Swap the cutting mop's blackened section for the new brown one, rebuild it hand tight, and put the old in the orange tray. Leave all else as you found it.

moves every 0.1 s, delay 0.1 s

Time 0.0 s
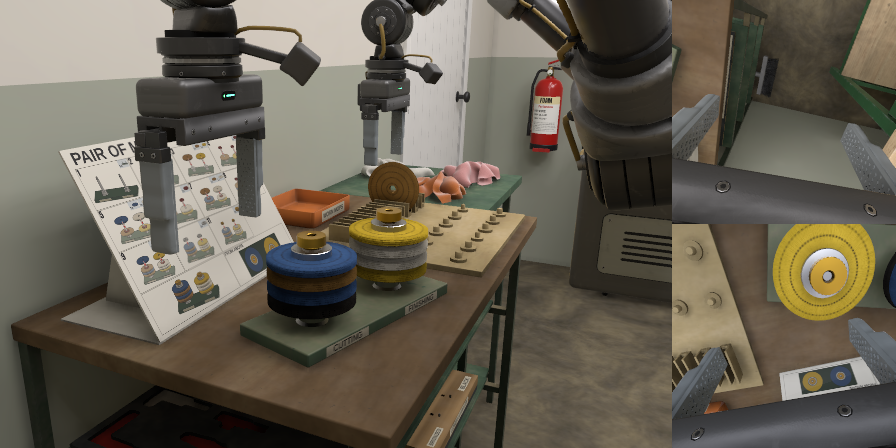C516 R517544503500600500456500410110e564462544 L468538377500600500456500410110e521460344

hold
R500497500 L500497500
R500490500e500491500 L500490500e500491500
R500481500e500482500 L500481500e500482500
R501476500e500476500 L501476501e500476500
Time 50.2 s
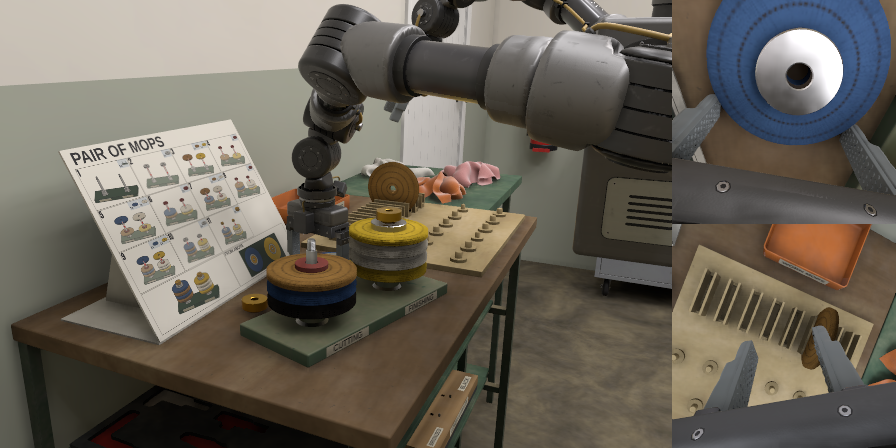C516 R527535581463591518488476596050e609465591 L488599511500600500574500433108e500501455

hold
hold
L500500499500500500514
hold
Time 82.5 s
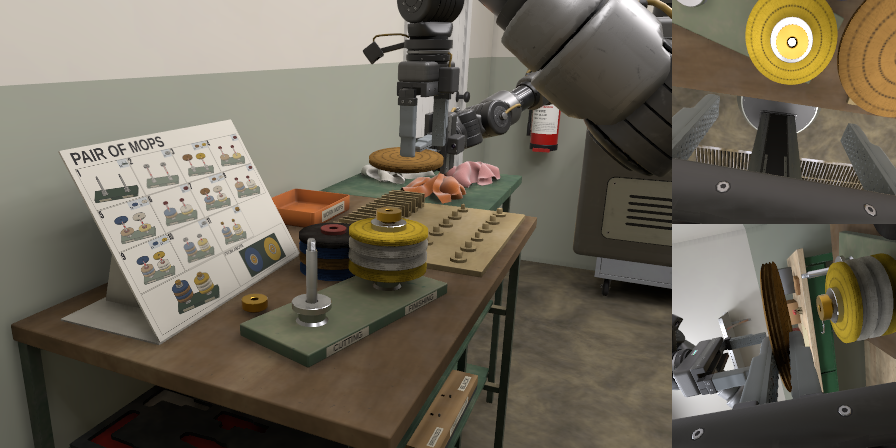C516 R532545517446507416501600508011e622517606 L530537480500600500552500586110e504453424

R489501460496498501500
R480500456e449509489
R477500460
R481500469
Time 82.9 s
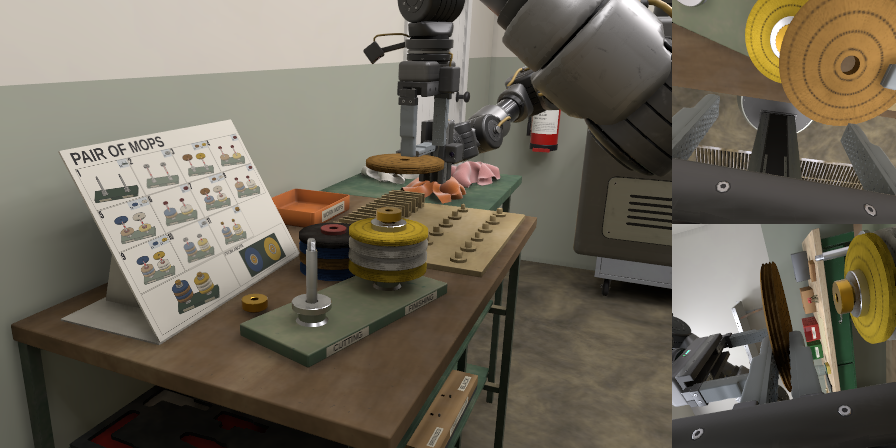C516 R528545502449500414500600500011e607523603 L530537480500600500552500586110e504453424

R490500482
hold
hold
R500499501
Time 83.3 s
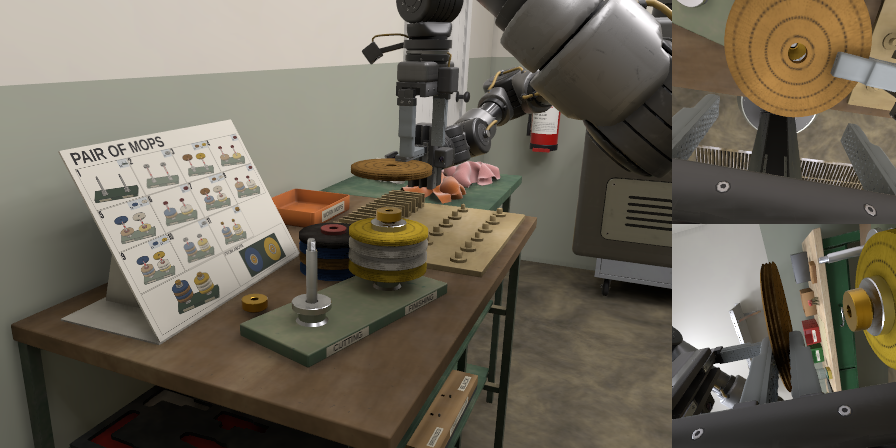C516 R523545493448500414500600500011e597524600 L530537480500600500552500586110e504453424

hold
L500505499
R500500499 L500513499
L501520500
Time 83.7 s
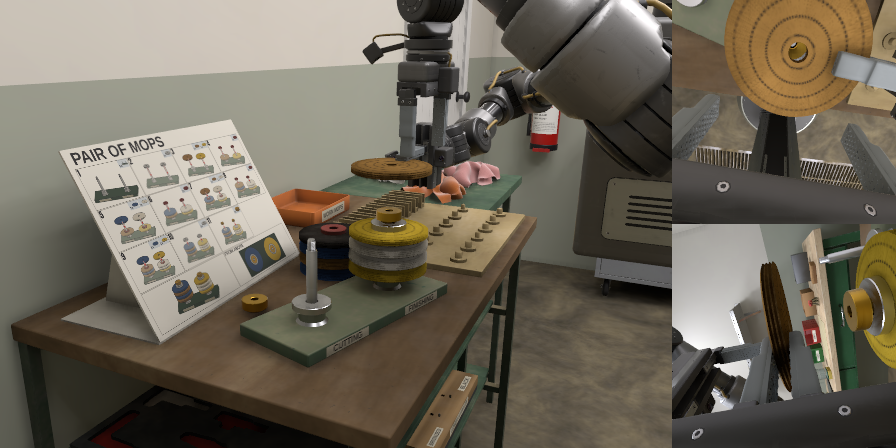C516 R523545494448500414500600500011e597524600 L530537480500600500552500586110e504453424

L501524500
L499521501
L495513502
L494505503
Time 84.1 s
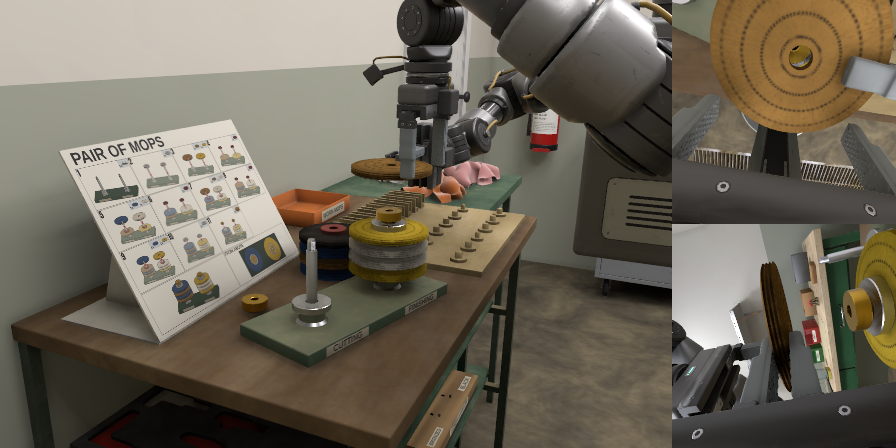C516 R523545494448500414500600500011e597524600 L530546480500600500552500586110e501458428

hold
hold
L500500500
L500500500500500500460
L500500500500500500460
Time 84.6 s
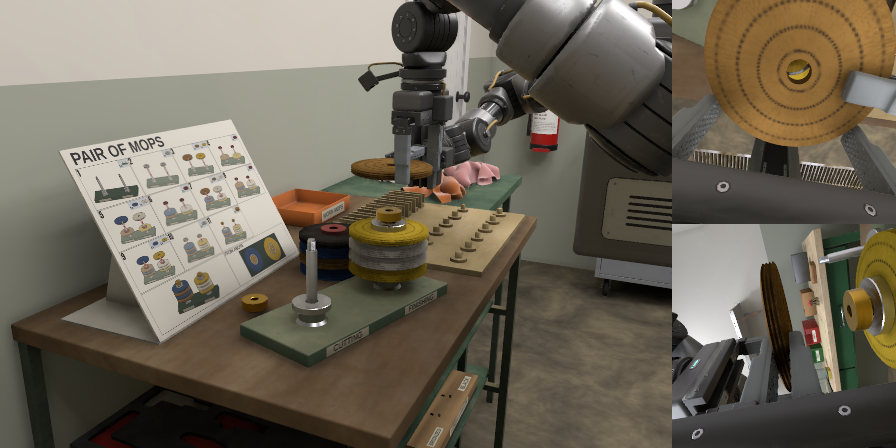C516 R523545494448500414500600500011e597524600 L528547481500600500552500586110e500460428

L500500500500500500460
L500500500500500500490
L500500500500500500490
L500500500500500500490
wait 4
R500500500500500500521
hold
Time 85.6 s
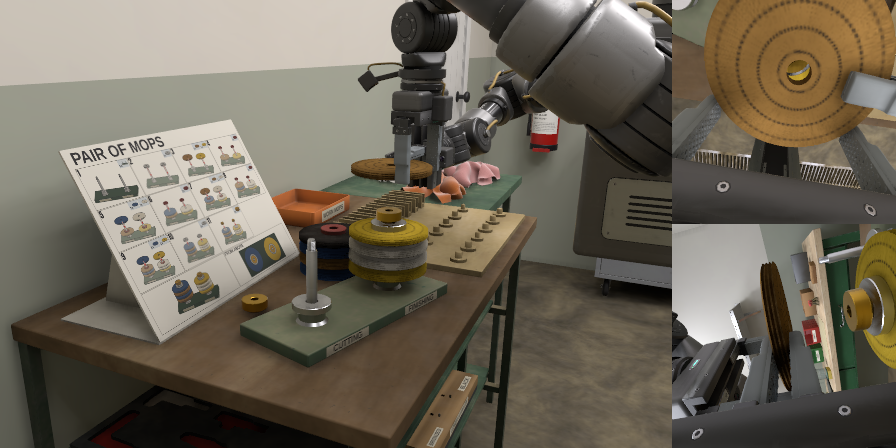C516 R523545494448500414500600500011e597524600 L528547481500600500552500586106e500460428

hold
hold
hold
hold
R503500504
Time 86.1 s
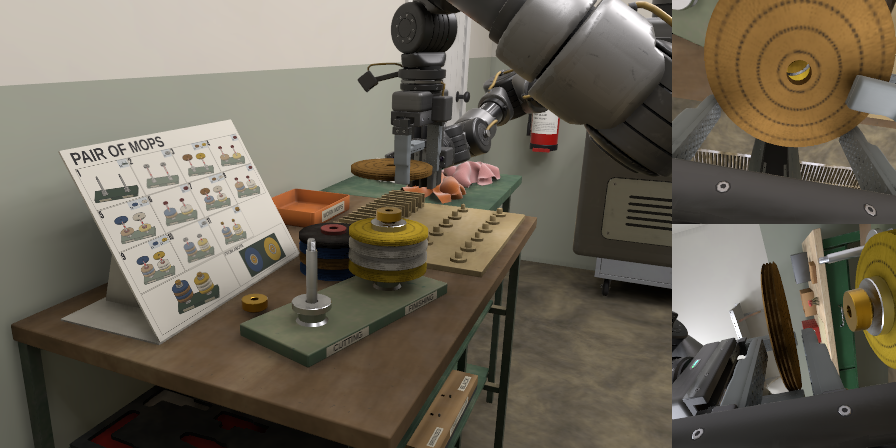C516 R523545494448500414500600500032e597524600 L528547481500600500552500586106e500460428

R507500512
R512500520
R515499525
R513501527505500500507 L496501494
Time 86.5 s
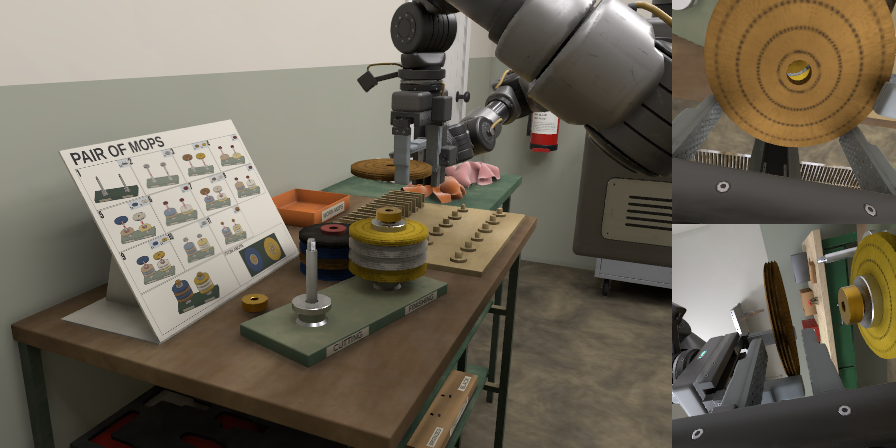C516 R526545499448500414500600500032e602524602 L528547481500600500552500586106e500460428

R507503529514499501500e525472508 L487505484500502500500
R501505530522498502514 L475511472500504500500
R498506530525497502500 L466515462500506500500
R498507530526497502507 L461517457500507500500e480513453
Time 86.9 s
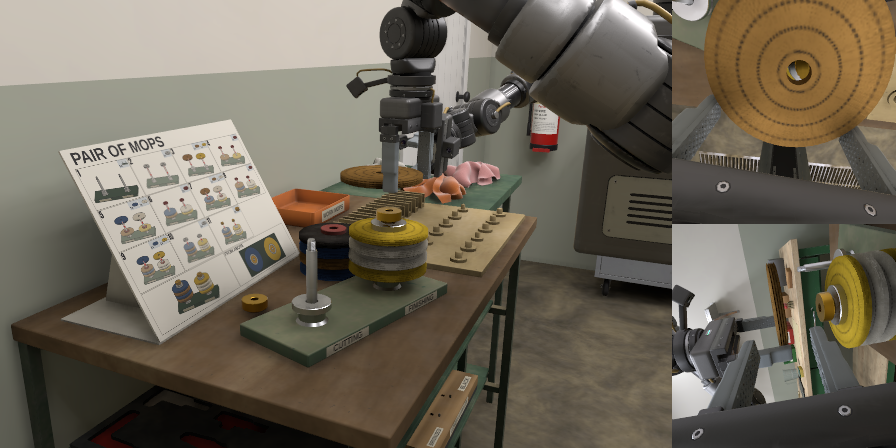C516 R529547511449517415498598521046e613515605 L522550474500600500555500584106e496461423

R499505531525496501500 L461517456500507500500e482513450
R500505532525495501507 L461517457500508501500e485514450
R500505532525493501500 L462517457500508501500e487516451
R500506532525492500507 L465518461500507500500e490517457
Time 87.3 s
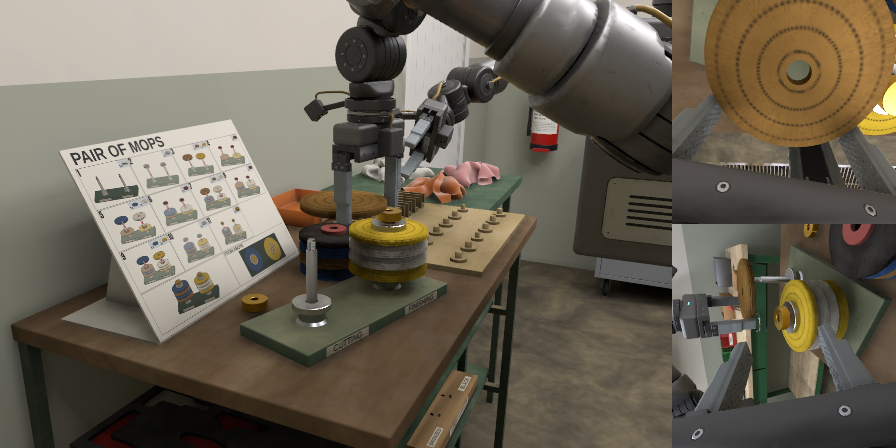C516 R529549524454544423494585552060e617503605 L506557457500600500564500577106e488467403

R500505531525492500500 L472516469500504500500
R500505532525491499507 L482511480
R501505533524490499500 L492505491
R501505533523489498507
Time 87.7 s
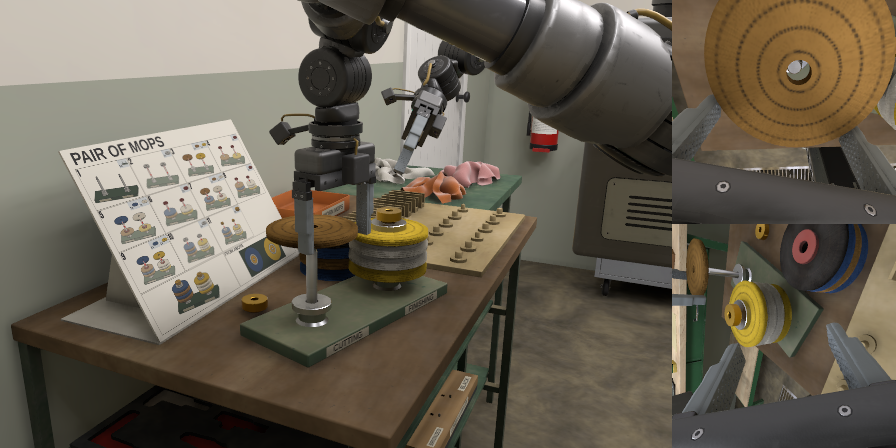C516 R529551536462568437487564576074e616492603 L496563445501600500567499574106e485473389

R501505534523489497500e483468487
R501504534523488496508
R500503533523487496500
R501503533523486495507
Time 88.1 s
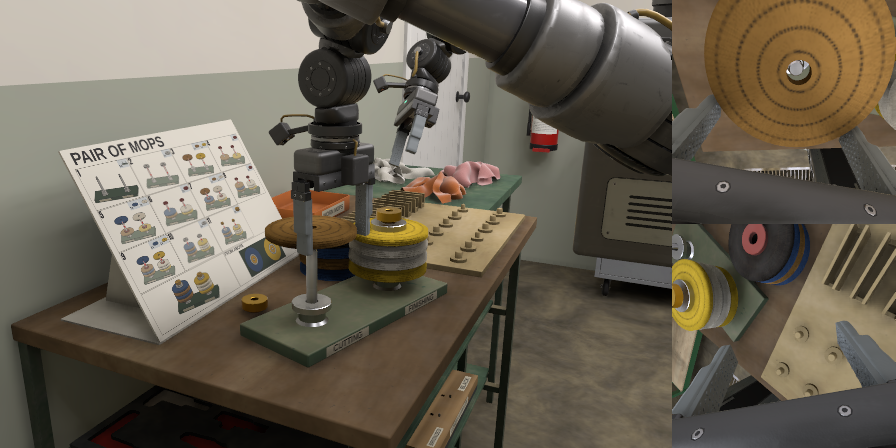C516 R530552550473585455476539589089e610481598 L496563446500600500567500574106e485473389

R501503534522486495500e475482485
R501503534521486494507e474487486
R501503535521486493500e472488484
R501503534520486491507e471486481
